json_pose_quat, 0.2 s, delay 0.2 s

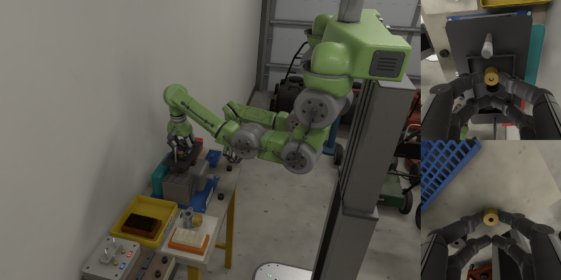R 384 -243 881, -12 10 -99, -64 -77 0, 17, tips 18 -16 146, 18 17 147, -18 8 143, -18 -8 144. L 549 18 1073, -2 -15 -99, 99 -11 0, 13, tips 18 15 146, 18 -14 146, -18 -6 143, -18 5 142. Base. Camera 156 1040 1771, 23 -83 -51, -96 -27 0
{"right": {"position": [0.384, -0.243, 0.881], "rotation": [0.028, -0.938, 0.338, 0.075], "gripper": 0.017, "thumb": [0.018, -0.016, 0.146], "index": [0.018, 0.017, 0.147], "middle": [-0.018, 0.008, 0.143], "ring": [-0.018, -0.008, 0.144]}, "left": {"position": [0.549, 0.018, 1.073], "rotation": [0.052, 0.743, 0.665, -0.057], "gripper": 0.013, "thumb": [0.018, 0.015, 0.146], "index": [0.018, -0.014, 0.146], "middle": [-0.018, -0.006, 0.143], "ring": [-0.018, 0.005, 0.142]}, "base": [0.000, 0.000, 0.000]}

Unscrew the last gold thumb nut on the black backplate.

{"right": {"position": [0.391, -0.241, 0.914], "rotation": [0.027, -0.932, 0.355, 0.072], "gripper": 0.031, "thumb": [0.018, -0.025, 0.146], "index": [0.018, 0.025, 0.147], "middle": [-0.018, 0.022, 0.146], "ring": [-0.018, -0.022, 0.146]}, "left": {"position": [0.563, 0.024, 1.074], "rotation": [0.073, 0.336, 0.939, -0.025], "gripper": 0.000, "thumb": [0.018, -0.003, 0.138], "index": [0.018, 0.009, 0.135], "middle": [-0.018, 0.009, 0.135], "ring": [-0.018, -0.009, 0.135]}}
